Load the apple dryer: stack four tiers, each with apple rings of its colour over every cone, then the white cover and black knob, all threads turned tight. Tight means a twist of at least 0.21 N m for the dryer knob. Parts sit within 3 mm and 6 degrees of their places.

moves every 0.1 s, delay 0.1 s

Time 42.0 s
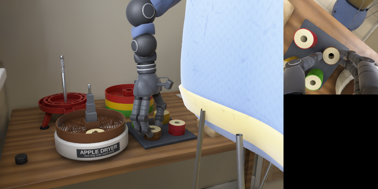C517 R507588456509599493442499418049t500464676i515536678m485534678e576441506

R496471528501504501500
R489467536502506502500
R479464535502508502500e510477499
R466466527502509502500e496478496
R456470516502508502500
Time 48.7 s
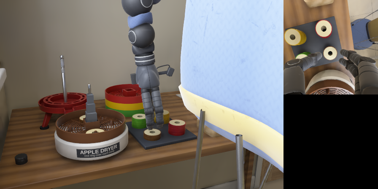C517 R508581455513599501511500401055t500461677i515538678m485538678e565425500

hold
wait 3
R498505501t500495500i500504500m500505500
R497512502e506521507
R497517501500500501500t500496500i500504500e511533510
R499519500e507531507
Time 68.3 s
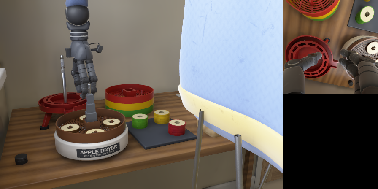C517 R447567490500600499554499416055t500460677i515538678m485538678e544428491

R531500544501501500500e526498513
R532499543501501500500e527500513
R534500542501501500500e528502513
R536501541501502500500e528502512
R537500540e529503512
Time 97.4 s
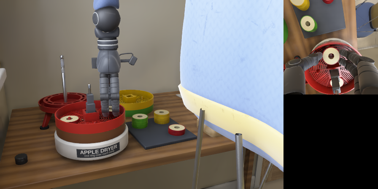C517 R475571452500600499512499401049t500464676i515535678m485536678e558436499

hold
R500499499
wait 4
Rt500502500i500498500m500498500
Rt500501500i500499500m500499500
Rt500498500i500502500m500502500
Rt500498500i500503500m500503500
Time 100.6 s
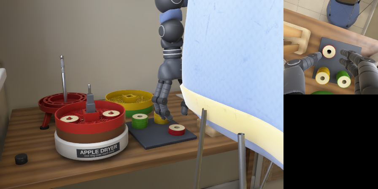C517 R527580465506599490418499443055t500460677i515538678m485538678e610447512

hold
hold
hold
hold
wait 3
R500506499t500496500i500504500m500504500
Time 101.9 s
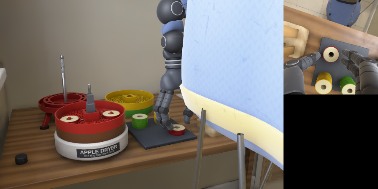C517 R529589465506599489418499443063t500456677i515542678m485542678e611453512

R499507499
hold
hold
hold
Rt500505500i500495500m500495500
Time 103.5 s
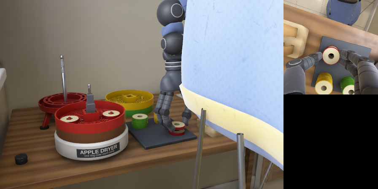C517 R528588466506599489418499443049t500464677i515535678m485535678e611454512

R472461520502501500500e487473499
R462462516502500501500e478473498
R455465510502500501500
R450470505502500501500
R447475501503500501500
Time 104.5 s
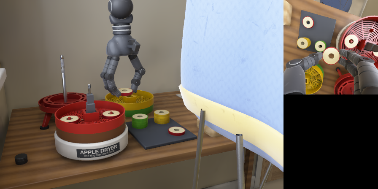C517 R481561472502600496418499443048t500464677i515535678m485535678e578435506

R448502479503500502500e451507483
R452504478e454508482
R461506481502500502500
R473506485
R486503491
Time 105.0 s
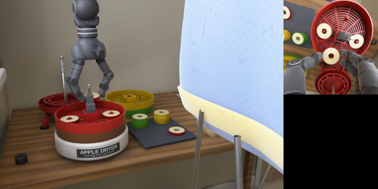C517 R457563463500600499418500443048t500464677i515535678m485535678e553438497

R495500495
hold
hold
hold
hold
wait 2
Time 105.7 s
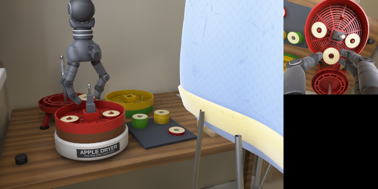C517 R454564461499600499418499443048t500464677i515535678m485535678e550439496

R500508499
R500517499
R499521498
R499518498
R500511499
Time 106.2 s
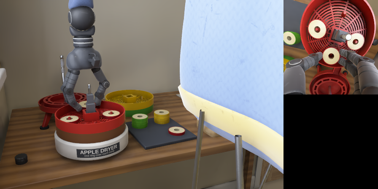C517 R454571461499600499418499443048t500464677i515535678m485535678e549443496

hold
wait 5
Rt500502500i500498500m500498500
Rt500499500i500499500m500499500
Rt500498500i500502500m500502500
Rt500497500i500503500m500503500
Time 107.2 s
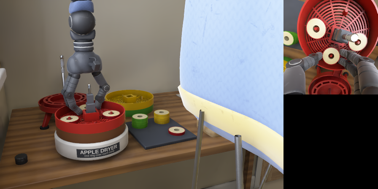C517 R454573461499600499418499443049t500463677i515535678m485535678e549445496

Rm500503500
hold
hold
hold
R500493498
R500484498e501489500
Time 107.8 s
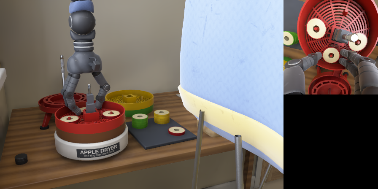C517 R455573461499600499418499443055t500461677i515538678m485538678e549445496

R505475503500499500500e507481502
R514470511500496500500
R525475517500491499500
R532483521500485500500
R538493520499482499500
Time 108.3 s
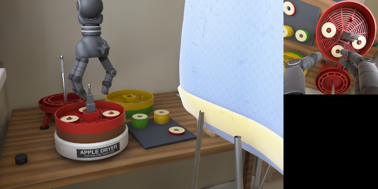C517 R462561467499600500423499436055t500461677i515538678m485538678e556436498

R540498518499481499500e537490513
R541502514500480499500e535492511
R542505511500480500500e535496510
R542508507500481500500e537497510
R542509504500481500500
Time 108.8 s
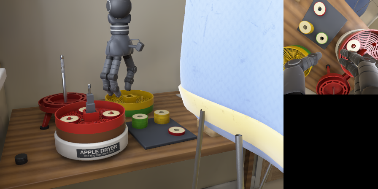C517 R484562475499600499451499413055t500461677i515538678m485538678e576431505

R542512500500481499500
R542514498500481499500
R541516494500481499500
R540518491500481499500e526506505
R538519489500481500500e525507504
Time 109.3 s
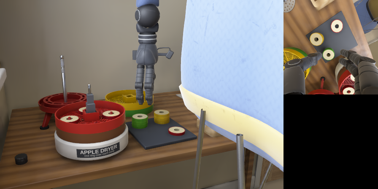C517 R506569475500600499484499401055t500461677i515538678m485538678e593431509

R537519487500481500500e525509504
R536520484499482500500e521512503
R534520482499483499500
R527517484500488499500
R518512486500493500500
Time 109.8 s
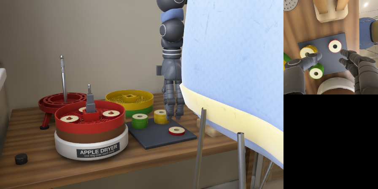C517 R525580468500600499516499401055t500461677i515538678m485538678e605436511

R510507491
hold
R501499499
hold
hold
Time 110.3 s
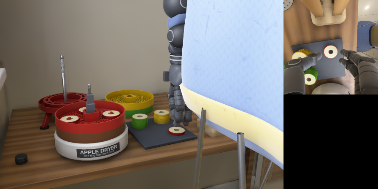C517 R529583465500600499520499402055t500461677i515538678m485538678e607439511

R499499498
hold
hold
hold
R498508499501496500500t500497500i500502500m500503500
R497517499501492500500
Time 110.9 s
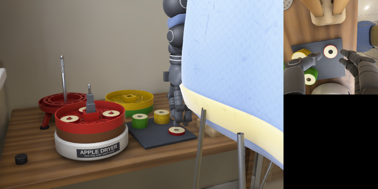C517 R529583465500600499520499402055t500461677i515538678m485538678e607439511

R498520499501493500500m500502500
R500517498
R502510493500499500500i500501500e497508500
R503503487
R504499483
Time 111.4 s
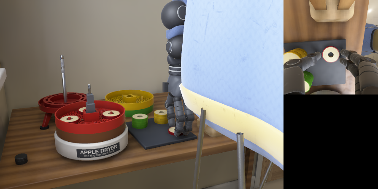C517 R528592464501600500528499404059t500458677i515540678m485540678e604445511

R505499482
R504500484501500499500
R503500488503500499500
R501500491505500497500
R500502495507500495500
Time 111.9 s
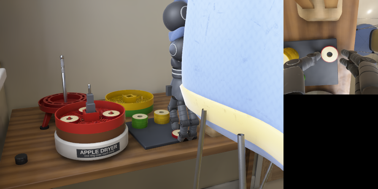C517 R531592457501600501528501404060t500458677i515540678m485540678e600446511

R498503497508499494500
R498503498508499495500
R499501498505500497500
hold
R501500500
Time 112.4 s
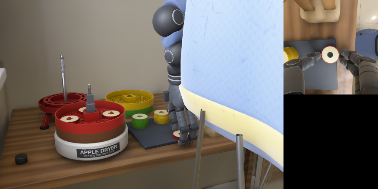C517 R530594455509599513529510405060t500458677i515540678m485540678e583446508

hold
Rt500505500i500496500m500496500
Ri500495500m500495500
Rt500505500i500495500m500495500
R500500498500500500500t500506500i500495500m500495500
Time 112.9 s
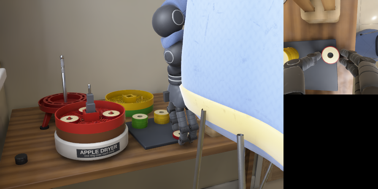C517 R531594456509599514529510405056t500459677i515538678m485538678e583446508

Ri500495500m500495500
Rt500501500i500499500m500495500
Rm500494500
Rt500503499i500498499m500499499
Rt500506499i500495499m500498499
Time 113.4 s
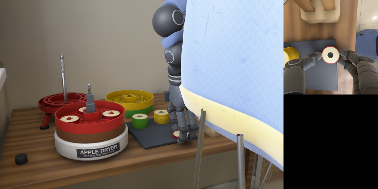C517 R531594456509599514529511405050t500461677i515535678m485532679e583446508

Ri500496499
R499498499
R498491501e503492500
R496480506500503500500e506483500
R489467512499512500500e513475501
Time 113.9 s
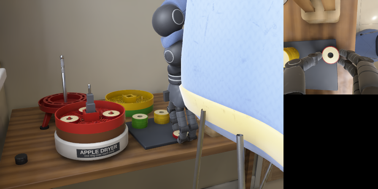C517 R530593456509599514529511405048t500462677i515534678m485532678e583445508

R481458517498522501500e517471501
R472454512498530502500e510472499
R466454502498534503500e502476497
R461459489498536503500e489484494
R458465479499536503500e483490495
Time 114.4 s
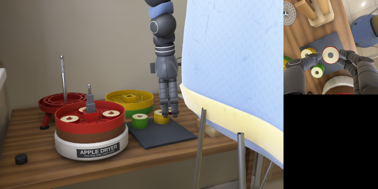C517 R520572462510599507489508401048t500462677i515534678m485532678e586431507

R455472473499536503500e476497494
R454479470500536504500e473503494
R453487468500536504500e468508492
R452492467500537504500e461500487
R451498467501537504500e456495483
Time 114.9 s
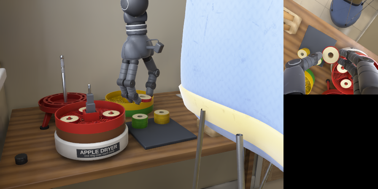C517 R496559449506600500430504429048t500462677i515534678m485532678e572429503

R451502468502536504500e456503483
R454508471502532504500e460518485
R458511477501527504500e467520487
R468511484501517503500e474518489
R479507491500508501500e485512494
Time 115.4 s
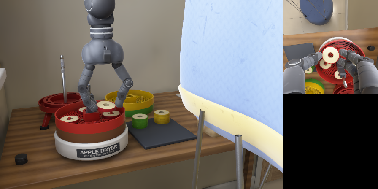C517 R471562434500600500402500482048t500462677i515534678m485532678e549432494

R490503495500502501500
hold
hold
hold
hold
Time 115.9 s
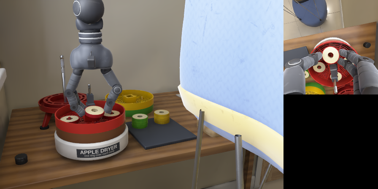C517 R466564431499600500401499489048t500462677i515534678m485532678e544434492

hold
hold
R500505499
R499511499
R499515499
R499515499
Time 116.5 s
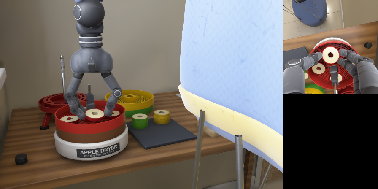C517 R466567432499600500401499489048t500462677i515534678m485532678e544436492

R499514499
R500511499500500500500
R500506499
hold
hold
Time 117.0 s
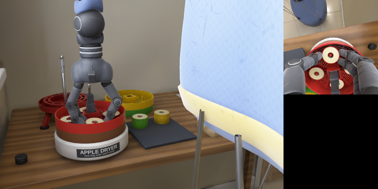C517 R466573432499600500401499488048t500462677i515534678m485532678e543442492

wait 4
Rt500502500i500498500m500499500
Rt500499500i500499500m500499500
Rt500498500i500502500m500502500
Rt500497500i500503500m500503500
Ri500503500
Rm500502500
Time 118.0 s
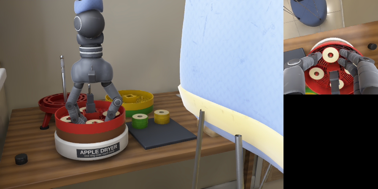C517 R466573432499600500401499488052t500460677i515536678m485534678e543442492

Ri500502500
Rt500499500
hold
Rt500498500i500501500
R500494499
R500485499e502489500
R495477504t500502500m500503500e502483499
R485472513500499500500e501481498
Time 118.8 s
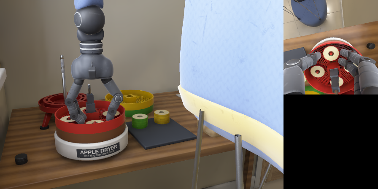C517 R466569432499600500401499488056t500458677i515538678m485535678e543440492

R482474526500498499500e507483502
R484479540500496499500e511484504
R491487549500494500500e518488508
R497491553500494500500e521491510
R502494554500494500500e522493510
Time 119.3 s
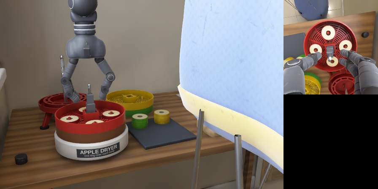C517 R459559451500600500402500482056t500460677i515538678m485538678e548430493

R505497554500493500500
R508500553501493500500
R509502552501494500500
R511504551501494500500e518500508
R513506552500494500500e517500507
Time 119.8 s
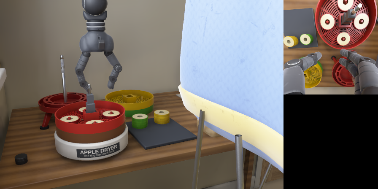C517 R463559480500600499405500470056t500460677i515538678m485538678e559428499

R514508551501494500500
R516510550501494500500
R517511549501493500500
R519512548501493500500e513507506
R520514547501494500500e511507505
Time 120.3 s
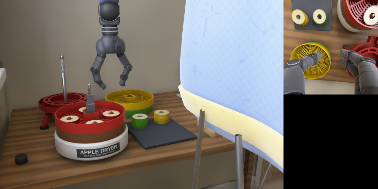C517 R471565507500600500409500459056t500460677i515538678m485538678e568429502

R520515546500494500500e510510505
R521516544500495500500e509513505
R520516539501496500500e507512504
R516513529501497500500
R511508519
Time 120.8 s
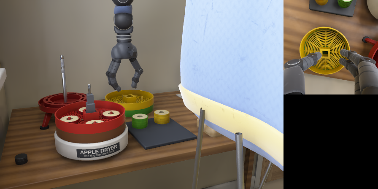C517 R482574531501600499413500450056t500460677i515538678m485538678e574433505

R505504509
R502501502501500500500
hold
hold
hold
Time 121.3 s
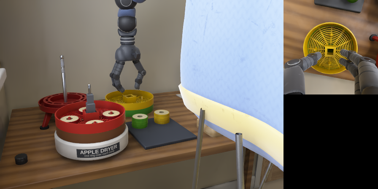C517 R484576535500600500414500450056t500460677i515538678m485538678e576435505

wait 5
R499498499
hold
hold
hold
R501506499
R501513500
R501518499
R500518499
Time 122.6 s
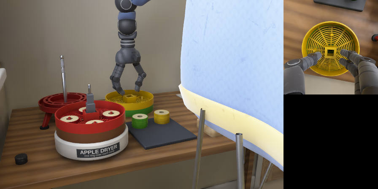C517 R485579535500600500414500450056t500460677i515538678m485538678e575437506

R500517499501500501500
R500514499e499518501
R500507498e500513501
R500501499e499507500
Re499505500
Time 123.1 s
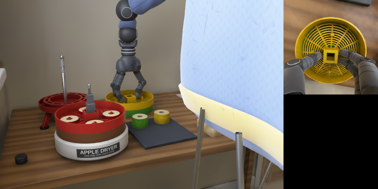C517 R485587535500600500414500450056t500460677i515538678m485538678e575443506

hold
hold
Rt500505500i500496500m500496500
Rt500506500i500495500m500495500
Ri500495500m500495500
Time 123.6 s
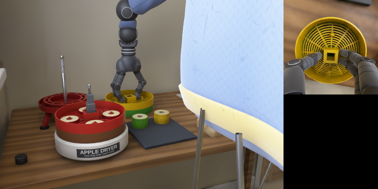C517 R485587535500600500414500450052t500462677i515537678m485537678e576444506

Rt500506500i500495500m500495500
Rt500506500i500495500m500495500
Rt500506500i500495500m500495500
Rt500501500i500499500m500499500
Rt500505498i500497499m500497499
Rt500510497i500494498m500493498
Rt500514495i500491497m500490497
R500497498t500513496i500491498
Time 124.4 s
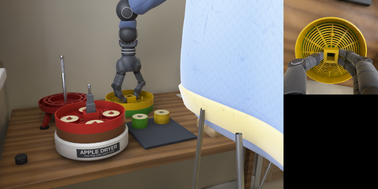C517 R485587535500600500414500450039t500469677i515530678m485530678e576444506

R500490498i500491498
R500481497
R500471491
R499464484500501499500
R498460474e504475498
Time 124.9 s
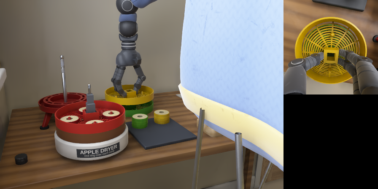C517 R485579533499600501413500450038t500470676i515530678m485530678e578440507

R498459466500502500500e505475498
R497461460500503500500e506478498
R496463457499503499500e502480497
R494466455499502499500
R492468454499502499500
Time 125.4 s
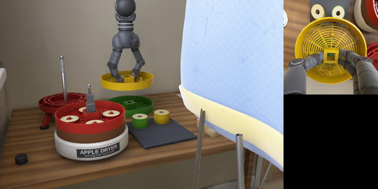C517 R483559514500600501411500453038t500470676i515530678m485530678e582426506

R490470452500503500500
R490472451500503500500e490486494
R489475451499502500500e486488493
R487477450499502500500e484490493
R485480449499503499500e479493492
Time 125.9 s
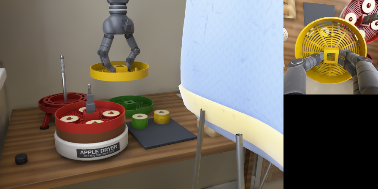C517 R478545490499600501410500457038t500470676i515530678m485530678e579417503

R484482449499503499500e477494491
R482485449499502500500e475495490
R481487450500502500500
R480491450500502500500
R479496452500503500500
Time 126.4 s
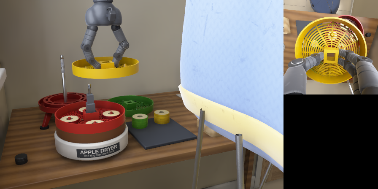C517 R469537463500600501408500462038t500470676i515530678m485530678e566413498

R480501459
R483504468e475506490
R489507479e484506494
R494507488e490507497
R498505494e496507500
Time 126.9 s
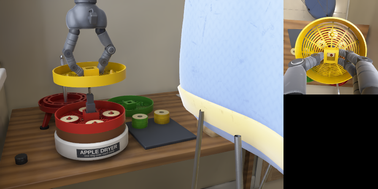C517 R461539447500600501407500464038t500470676i515530678m485530678e552415492

Re499504501
hold
hold
hold
hold
R498509500499501500500
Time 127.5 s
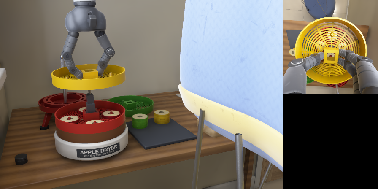C517 R461541446500600501407500464038t500470676i515530678m485530678e551416492

R497520501
R497528500
R498528499
R500525498e496517502
R500520498e497512501
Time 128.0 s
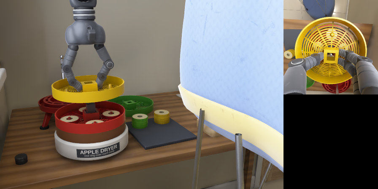C517 R460551447500600499406500465038t500470676i515530678m485530678e549424493

R500515498
R500513498
R500512499
R500512499
R500512499
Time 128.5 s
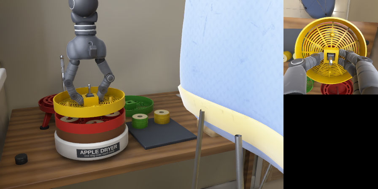C517 R460560446500600500406500465038t500470676i515530678m485530678e547429493

R500510499
R499506499
hold
hold
Rt500509498i500493499m500493499
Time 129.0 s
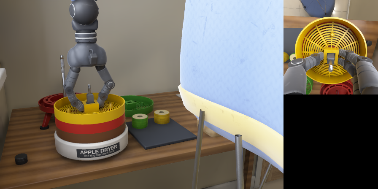C517 R460565446500600500406500465038t500470676i515530678m485530678e546433493

Rt500503499i500498499m500497499
Rt500499500i500501500m500501500
Rt500498500i500502500m500502500
Rt500497500i500503500m500503500
Rt500496500i500505500m500504500
Rt500493500i500506500m500506500
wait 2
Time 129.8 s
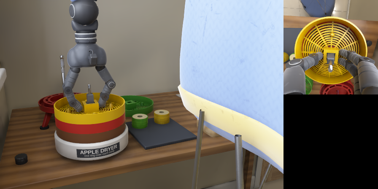C517 R460565446500600500406500465051t500463677i515536678m485536678e546433493

Rt500499500
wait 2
R500497499
R500489499
R500480500
R498471509500502500500e508481501
